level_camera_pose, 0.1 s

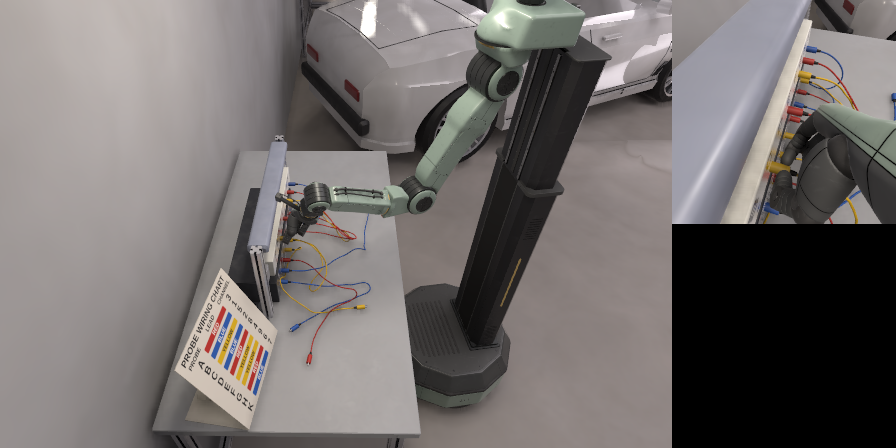R -177 1009 1005, -47 84 -27, 8 34 94, 1, tips 21 41 129, 24 68 132, 8 54 76, -14 52 67. Base. Camera 1977, -1 68 73, 100 1 0
R456752501453584473508534594001t500500500i500500500m500500500r500500500 B500500500

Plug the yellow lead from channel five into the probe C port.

R457752501453584473508534594002t500499500i500501500r500501500
